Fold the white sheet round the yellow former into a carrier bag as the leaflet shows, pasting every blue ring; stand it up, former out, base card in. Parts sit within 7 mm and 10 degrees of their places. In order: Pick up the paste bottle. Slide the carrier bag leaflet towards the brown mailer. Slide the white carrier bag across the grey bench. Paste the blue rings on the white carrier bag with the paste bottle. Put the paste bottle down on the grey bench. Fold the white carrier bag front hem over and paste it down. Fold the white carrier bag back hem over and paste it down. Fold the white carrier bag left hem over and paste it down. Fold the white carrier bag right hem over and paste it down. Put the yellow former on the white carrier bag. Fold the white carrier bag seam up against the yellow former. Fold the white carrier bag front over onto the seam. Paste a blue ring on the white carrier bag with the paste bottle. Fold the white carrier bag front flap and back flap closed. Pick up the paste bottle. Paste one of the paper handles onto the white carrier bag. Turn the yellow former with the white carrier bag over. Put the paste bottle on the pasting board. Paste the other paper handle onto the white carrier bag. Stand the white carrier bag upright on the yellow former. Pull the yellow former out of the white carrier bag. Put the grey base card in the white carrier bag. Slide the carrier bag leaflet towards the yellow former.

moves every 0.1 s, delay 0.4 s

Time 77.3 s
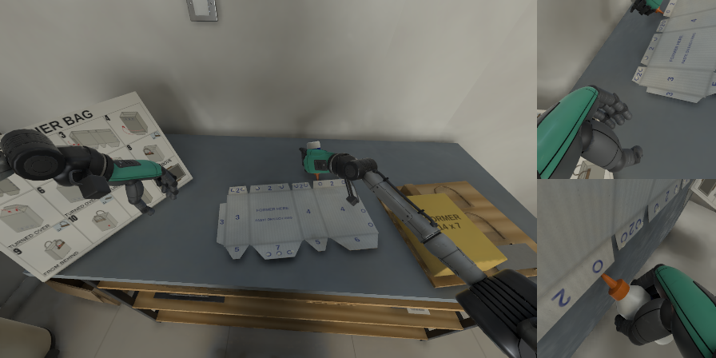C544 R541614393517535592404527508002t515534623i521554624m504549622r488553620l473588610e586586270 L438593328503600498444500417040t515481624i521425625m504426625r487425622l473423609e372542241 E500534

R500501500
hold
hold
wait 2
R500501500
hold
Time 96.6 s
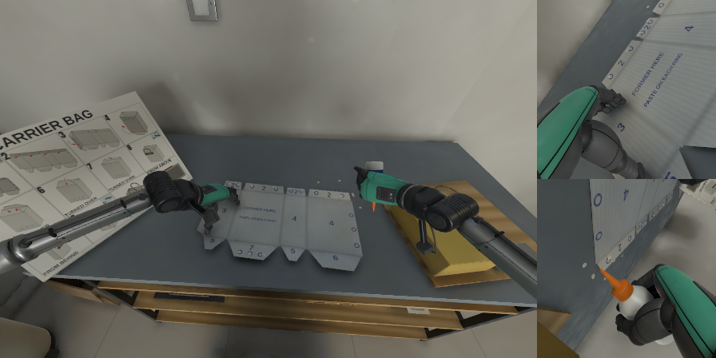C544 R574605356532537587406524524000t515535622i520552624m504548622r488552620l472588610e613580232 L469621336501600502447502415096t514512623i521394624m504391625r487393621l472396602e388567262 E500534

L500502498
Lm500506502
Lt501499500
hold
Lt499500500m500506501
Rt500509498i500493497
hold
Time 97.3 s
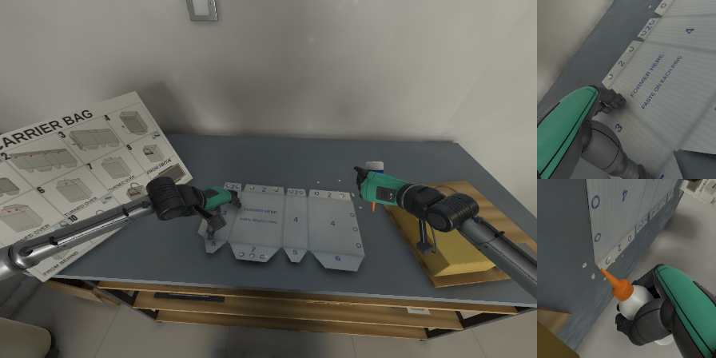C544 R574605356532537587406524524000t515535622i520552624m504548622r488552620l472588610e613580232 L470621335501600502449503414096t516512623i521394624m505393625r487393621l472396602e388568262 E500534

hold
Rt501511497i500496499
hold
R491505487500502500500 Lm500506501
R480511468500504500500
R473515456500506500500 Lm499505501
R473514455500507500500 L499503498
R481510468500505500500
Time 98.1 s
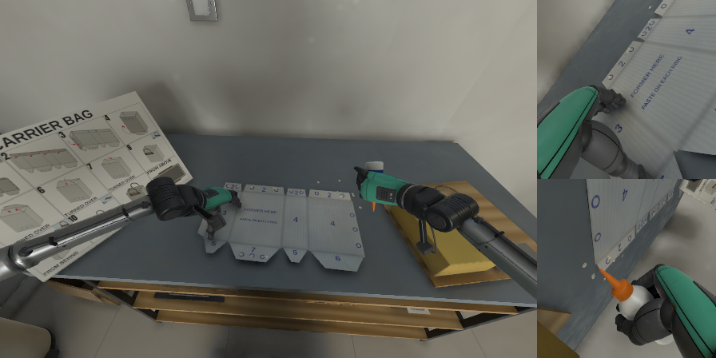C544 R574605355532537587406524524000t515535623i521551624m504548622r488552620l472588610e612581230 L470621335501600503449503414096t515513623i521394624m504394625r487393621l472396602e388568262 E500534

R492504486
Re494504496
hold
Lm500504501
hold
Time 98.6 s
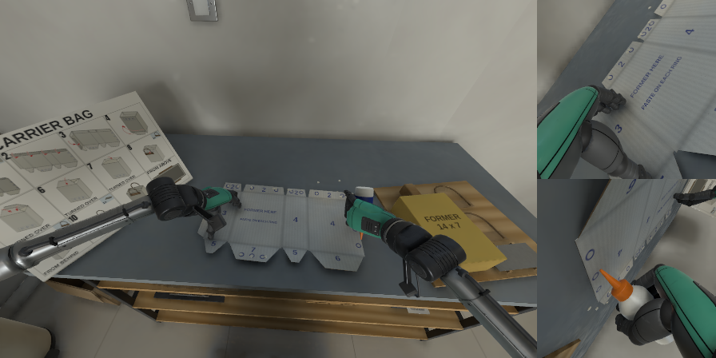C544 R562612336539537584408523532000t515535622i521552624m504548622r488552620l472588610e601591214 L470621335501600503449503414096t515513623i521394624m504394625r487393621l472396602e388568262 E500534

hold
hold
Lm500503501
hold
hold
hold
hold
Lm501503501
Lm501502501
hold
hold
L500503499498500501500m500502501
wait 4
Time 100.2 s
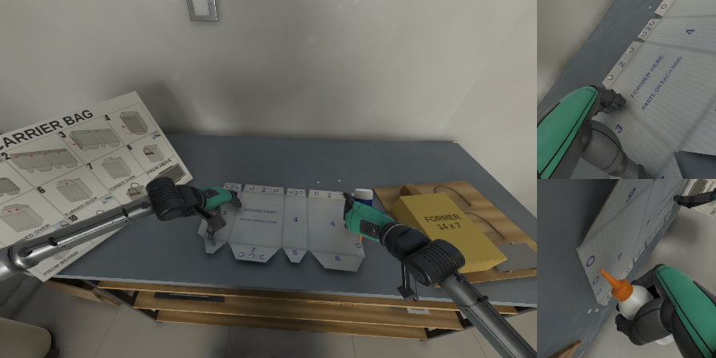C544 R562612336539537584408523532000t515535622i521552624m504548622r488552620l472588610e600592213 L470621335501600503449503414096t515513623i521394624m504394626r487393621l472396602e388568262 E500534

Lm500501500
Ri499494498r501497499
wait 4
R499502499
R498505498
R499506498
R500505499 Lm500501501
R500504500
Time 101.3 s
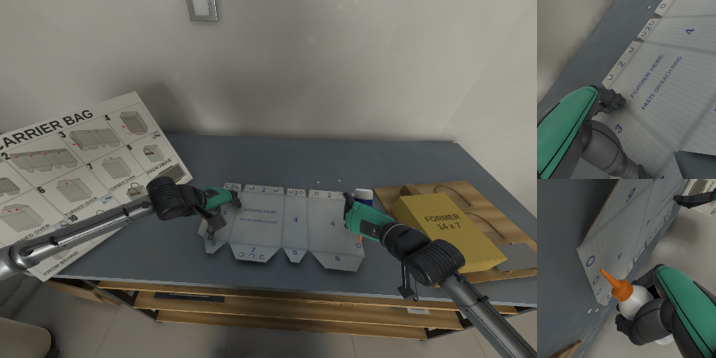C544 R562612336539537584408523532000t515535622i521552624m504548622r488552620l473588610e600592213 L470621335501600502449503414096t515513623i521394624m504394625r487393621l472396602e388568262 E500534

R500503500 Lm500500501
hold
hold
hold
hold
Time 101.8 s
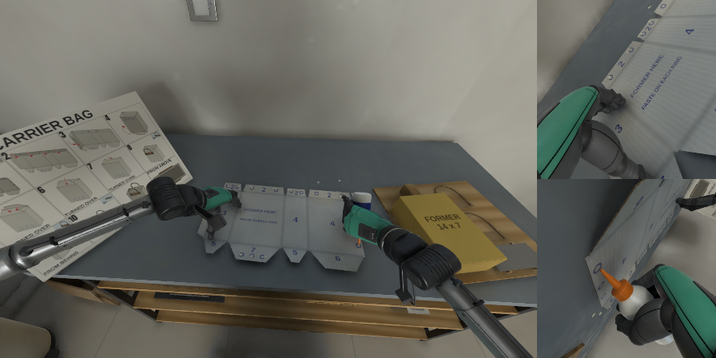C544 R562615336539537584408523532000t515535622i521552624m504548622r488552620l473588610e599592212 L470621335501600502449503414096t515513623i521394624m504394625r487393621l472396602e388568262 E500534

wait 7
Lm500500499
hold
hold
Lm500500501
hold
hold
R500494501
R500487503
R502489521
R504496540499501500500 Lm501500501
R504500535
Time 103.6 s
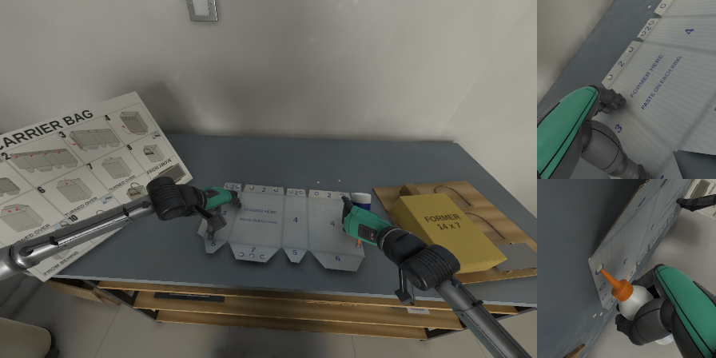C544 R562614336539537584408523532000t515535622i521552624m504548622r488552620l473588610e599592212 L470621335501600502449502414096t515513623i521394624m504394625r487393621l472396602e388568262 E500534

R501500515
R500500501500499500500
hold
R500500500
hold
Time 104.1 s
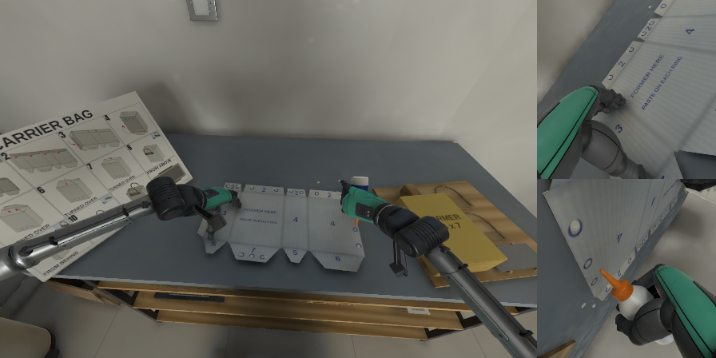C544 R563611348540538584409524533000t515535622i521552624m504548622r488552620l473588610e600593225 L470621335501600503449503414096t515513623i521394624m504394626r487393621l472396602e388568262 E500534

hold
Lm500500501
R499501501
hold
Lm499500500
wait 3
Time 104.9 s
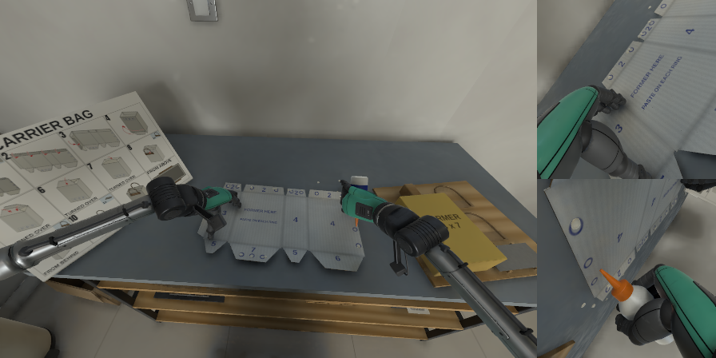C544 R563612348539538584408524532000t515535622i521552624m504548622r488552620l473588610e600593225 L470621335501600503449503414096t515513623i521394624m504394626r487393621l472396602e388568262 E500534

hold
hold
Lm500500499
hold
Lm501500500
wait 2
Lm500500501
hold
Lm500500501
Rt502510497i499493497r500498499 Lm500500501
hold
R501501500
R502504500
R502507500
R501507501
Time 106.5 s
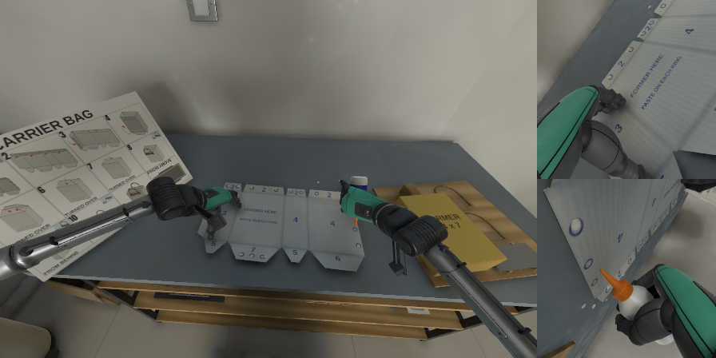C544 R563612348539538584408524532000t515535622i521551623m504548622r488552620l473588610e600593225 L470621335501600502449502414096t515513623i521394624m504393625r487393621l472396602e388568262 E500534

R500505501
R499503500
R500502500
hold
hold
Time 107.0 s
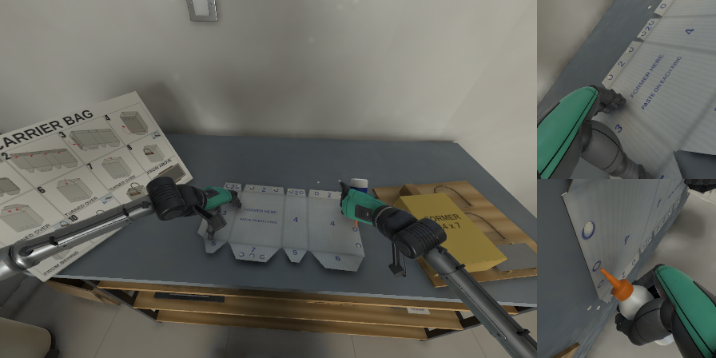C544 R564615348539538584408524532000t516535622i520550623m504548622r488552620l473588610e600593225 L470621335501600502449503414096t515513623i521394624m504394625r487393621l472396602e388568262 E500534

hold
Rt500510498
hold
hold
hold
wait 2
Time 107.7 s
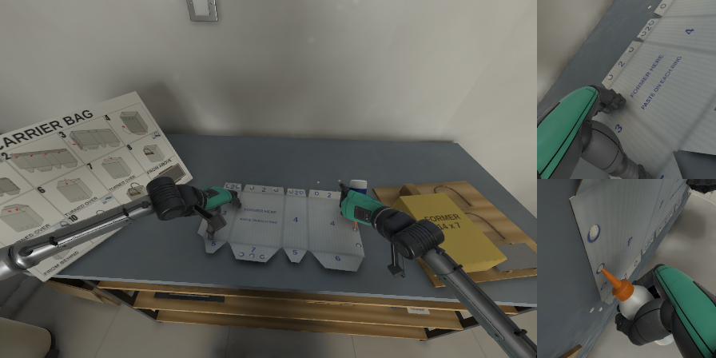C544 R564615348539538584408524532000t515535623i520550623m504548622r488552620l473588610e600593225 L470621335501600502449503414096t515513623i521394624m504393625r487393621l472396602e388568262 E500534

hold
Rt501511497i500495499
Lm500501500
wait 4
R500493500
R500487504
R502489523e498502522 Lm500501501
R504496540i500492497r500499500
R503499533501500500500
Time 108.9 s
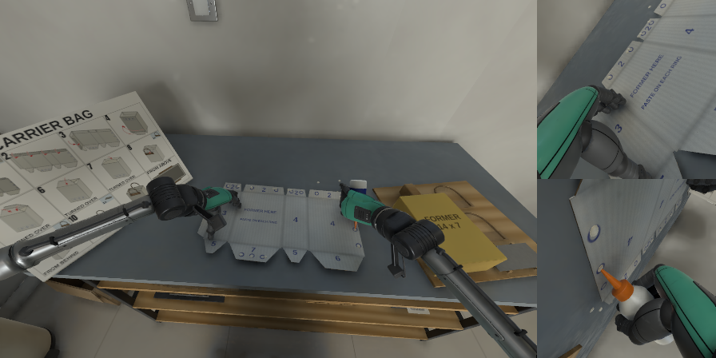C544 R564613348539538584408524532001t515535623i521552624m504548622r488552620l473588610e600593225 L470621335501600502449502414096t515513623i521394624m504394625r487393621l472396602e388568262 E500534

Lm501501501
Ri499494498r500498499
hold
hold
hold
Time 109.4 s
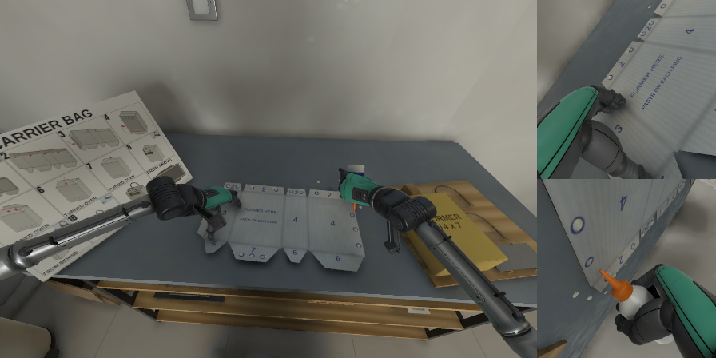C544 R565611360540537584409524533000t515535623i522551624m504548622r488553620l473588610e599594236 L470621335501600502449503414096t515513623i521394624m504394625r487393621l472396602e388568262 E500534

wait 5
Lm500501500
hold
hold
hold
hold
Lm500501501
hold
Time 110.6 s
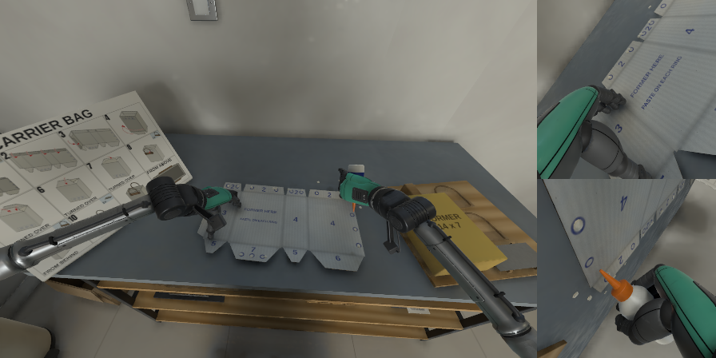C544 R565611360540537584408523533001t515535623i521552624m504548622r488552620l473588610e599593235 L470621335501600502449503414096t515513623i521394624m504394625r487393621l472396602e388568262 E500534

hold
R500504501
R500508501
R500508500
R500506500
R500504500
R500503500
R500502500499500500500
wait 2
